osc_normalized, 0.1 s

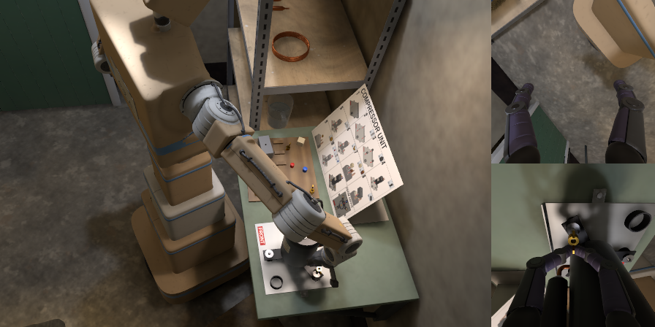R 223 -580 880, 5 18 -98, -92 39 3, 0, tips 0 -7 145, 0 7 146. L 40 355 642, 7 6 -100, -69 -72 -9, 126, tips 0 74 146, 0 -73 147. Base. Camera -252 -864 2181, 29 46 -84, 88 -48 4

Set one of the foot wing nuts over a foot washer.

[0.001, 0.001, -0.033, -0.005, 0.006, 0.000, 1.00, 0.000, 0.000, 0.000, 0.000, 0.000, 0.000, 0.000, 0.000, 0.000, 0.000, 0.000, 0.000, -1.00, 0.000, 0.000, 0.000, 0.000, 0.000, 0.000, 0.000, 0.000, 0.000]
